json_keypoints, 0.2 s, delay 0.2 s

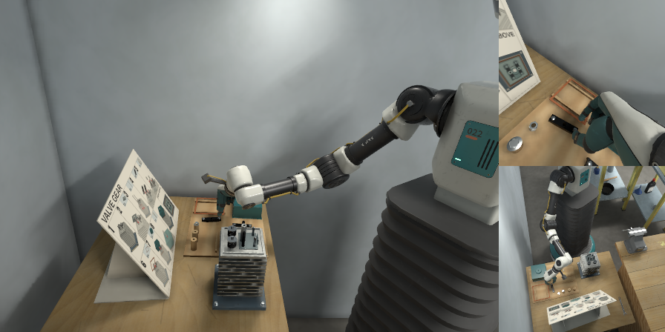R 378 -606 47, 16 -7 -98, -39 -92 0, 11, tips 15 28 124, 15 66 125, 7 44 75, -10 40 66, -22 39 60. Base. Camera 855 230 698, -52 -73 -43, -83 55 8
{"arm": {"points": [358.5, -598.3, 165.4, 383.8, -591.9, 47.2, 371.4, -620.8, 47.2], "thumb": [14.9, 28.3, 124.1], "index": [15.2, 65.5, 125.3], "middle": [6.7, 43.9, 74.6], "ring": [-10.1, 40.4, 66.1], "little": [-21.7, 38.6, 59.8]}, "base": [0.0, 0.0, 0.000]}

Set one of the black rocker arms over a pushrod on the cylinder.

{"arm": {"points": [366.5, -601.8, 148.4, 386.9, -593.7, 29.4, 374.4, -622.8, 29.5], "thumb": [15.0, 28.1, 124.1], "index": [15.0, 65.8, 125.3], "middle": [6.6, 43.4, 74.1], "ring": [-10.2, 40.2, 65.3], "little": [-21.4, 38.6, 59.8]}, "base": [0.0, 0.2, 0.000]}
